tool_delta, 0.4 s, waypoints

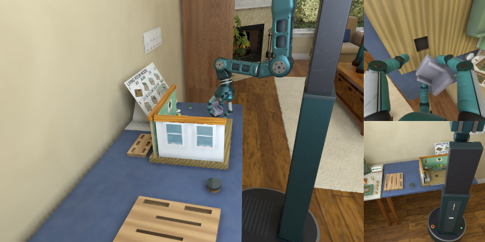R 164 539 1184, -23 95 22, -57 -31 76, 65, tips 0 -46 153, 34 19 153, -33 19 153. Base. Camera 631, -2 44 90, 100 5 0

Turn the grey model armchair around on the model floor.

R535488501515488556485t500500500i494497499m505496499 B500500500
